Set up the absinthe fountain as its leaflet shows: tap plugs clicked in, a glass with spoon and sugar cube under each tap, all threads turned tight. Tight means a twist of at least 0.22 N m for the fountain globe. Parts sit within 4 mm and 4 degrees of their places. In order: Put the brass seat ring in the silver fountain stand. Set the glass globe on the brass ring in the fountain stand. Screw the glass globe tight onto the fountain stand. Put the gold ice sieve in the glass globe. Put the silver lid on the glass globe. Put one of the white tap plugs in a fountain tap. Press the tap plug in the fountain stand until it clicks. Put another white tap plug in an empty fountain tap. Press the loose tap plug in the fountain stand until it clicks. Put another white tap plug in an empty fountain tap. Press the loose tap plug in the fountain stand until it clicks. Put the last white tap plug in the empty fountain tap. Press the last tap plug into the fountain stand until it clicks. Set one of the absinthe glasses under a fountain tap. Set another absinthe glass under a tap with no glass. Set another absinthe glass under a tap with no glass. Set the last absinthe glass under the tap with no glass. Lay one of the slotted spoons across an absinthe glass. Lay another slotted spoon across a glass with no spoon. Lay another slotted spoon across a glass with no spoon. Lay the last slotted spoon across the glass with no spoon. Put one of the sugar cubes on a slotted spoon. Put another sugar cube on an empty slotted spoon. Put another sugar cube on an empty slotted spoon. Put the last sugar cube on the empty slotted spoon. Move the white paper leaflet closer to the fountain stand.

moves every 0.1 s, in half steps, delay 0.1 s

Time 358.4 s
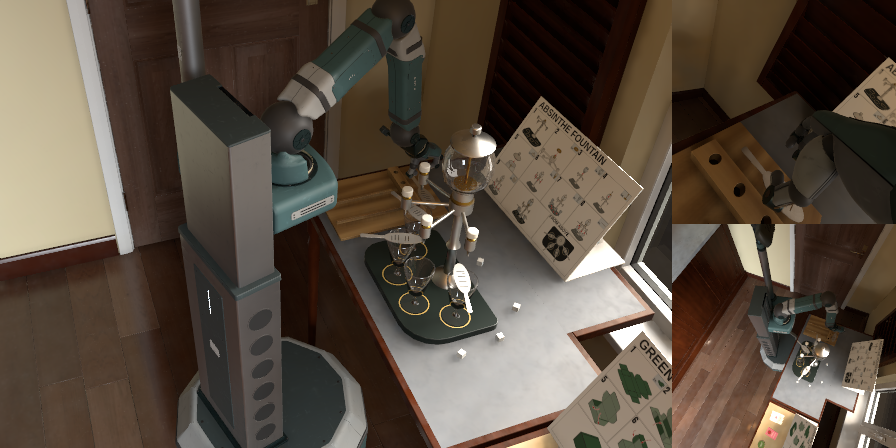C542 R571834678494599508583500556026t516519607i516575608m506544574e536697641

hold
hold
Rt507512502i505492504m499492499
Rt508523500
Rt507523500i504492504m499493500
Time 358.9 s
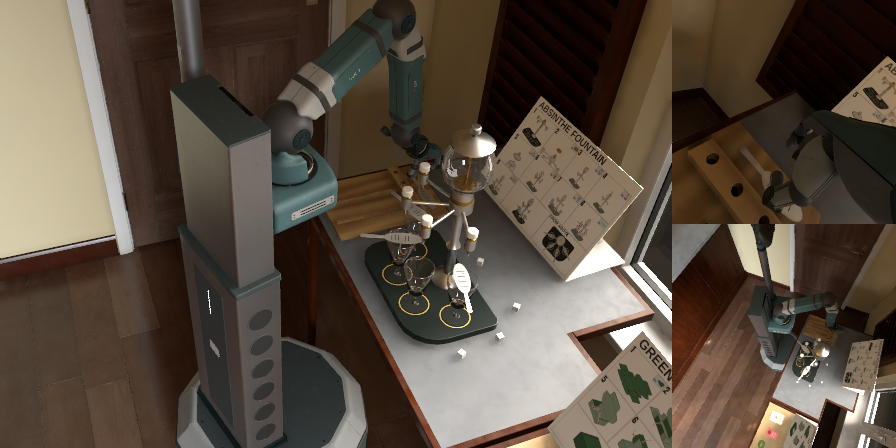C542 R571834678494599508583500555023t518520607i518574609m506542574e536697641

Rt504521499i501491503m500497502
Rt502512500i501491502
Rt500507501i500491502
Rt498501504i499491501
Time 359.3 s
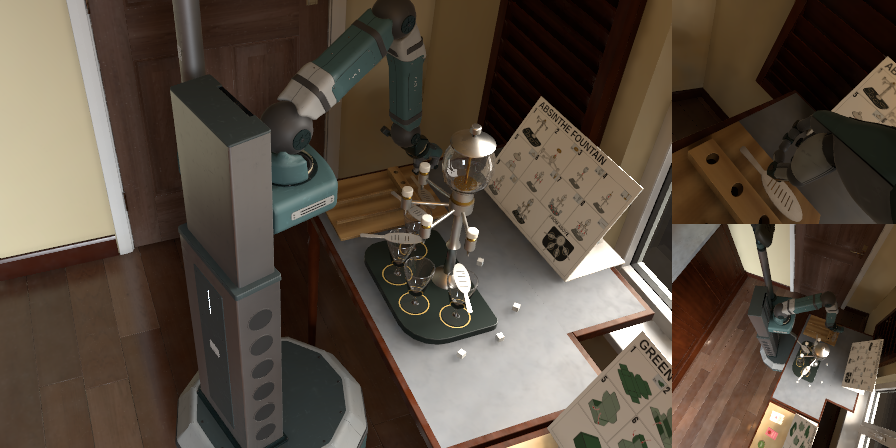C542 R571834678494599508583500555000t525546608i522563614m506535575e536697641

Rt498499506i499491501
Rt498498507i499491500
Rt499497507i500491500
Rt499497506i500491500
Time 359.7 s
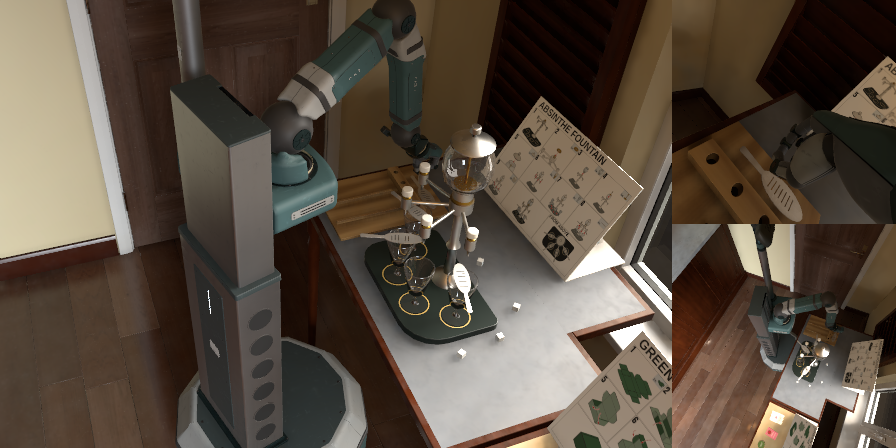C542 R571834678494599508583500555000t524546614i521556617m506535576e536697641

Rt499497505i500492500
Rt499497504i499495501
Rt499498503i499498502
Rt498496503i499501502
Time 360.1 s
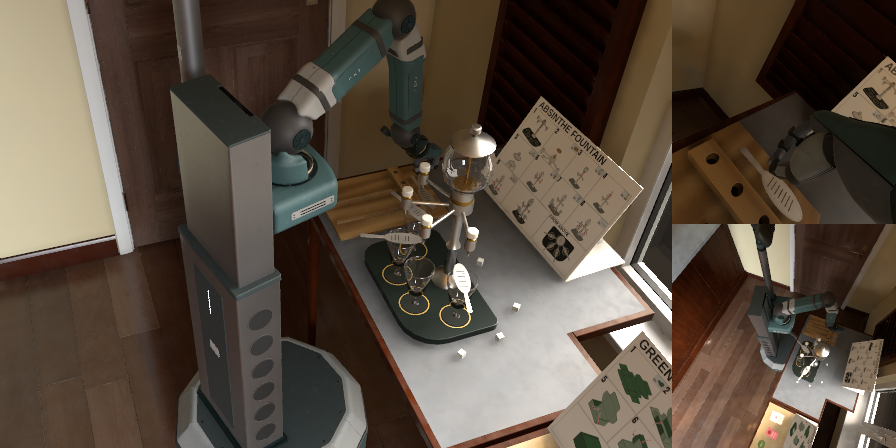C542 R571834678494599508583500555000t523540622i521552621m506535576e536697641

Rt499496502i500503502
Ri500504503
hold
hold
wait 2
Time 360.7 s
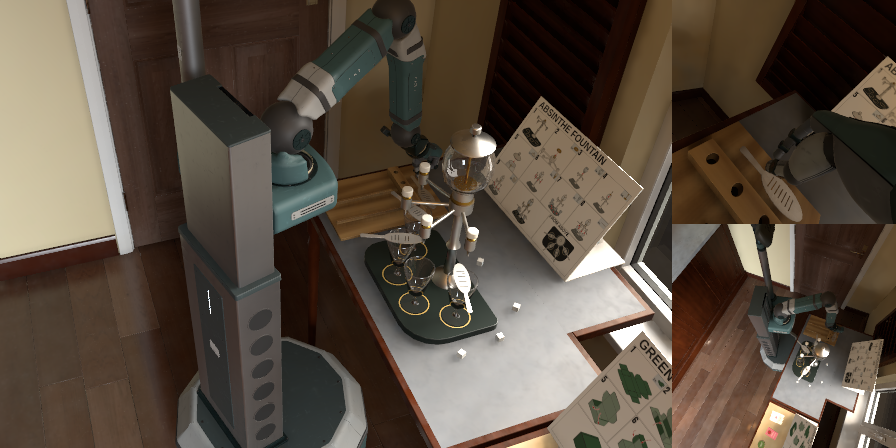C542 R571834678494599508583500555000t522536624i521557626m506535576e536697641

hold
R498508500
R498520500
R500528500
R500530500
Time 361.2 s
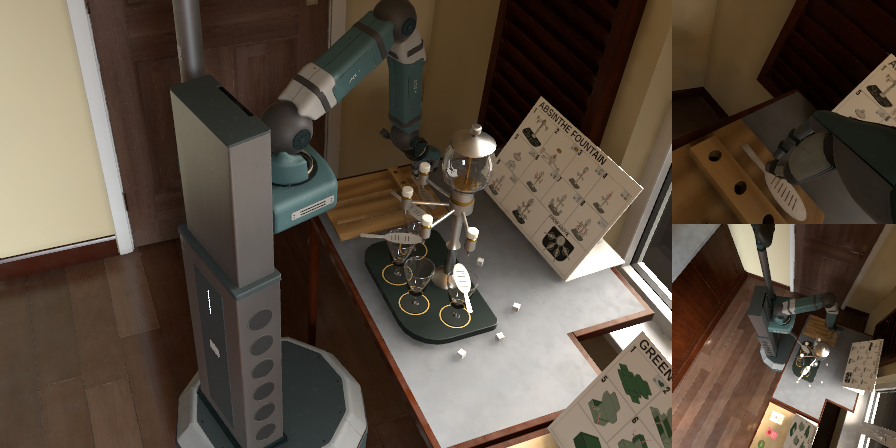C542 R571837678494599508583500555000t522536624i521557626m506535576e537698642

R500526500
R500520500
R500514500
R500512500
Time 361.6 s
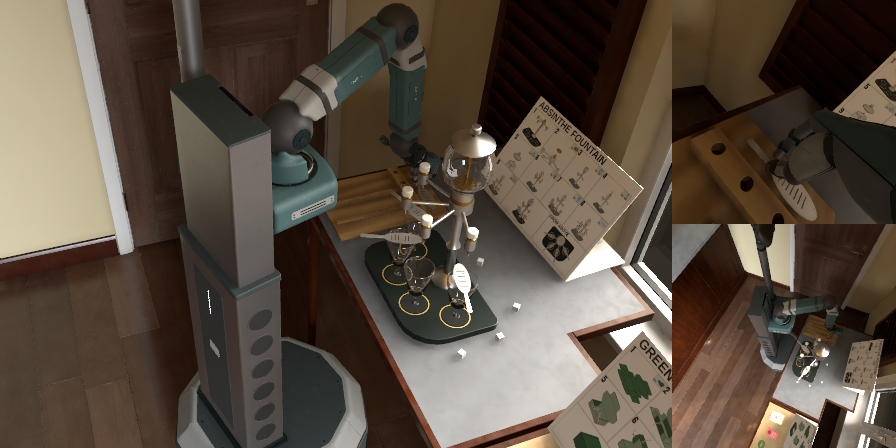C542 R571842678494599508583500555000t522536624i521557626m506535576e539703643

R500508500
R500506500
hold
hold
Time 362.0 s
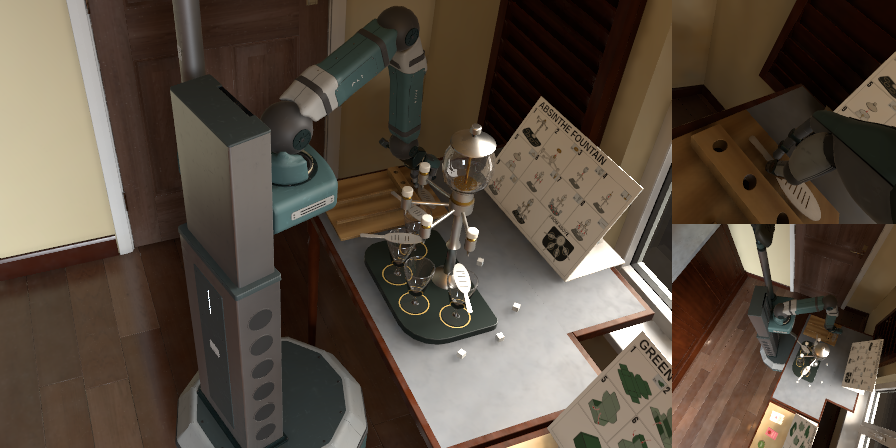C542 R571844678494599509583500555000t522536624i521556625m506535576e539705644

hold
Rt500500501i501501500
R501502496502504502500t499500501
R502502490505510503500
R506502483507512503500
R506502483504510501500t497498500
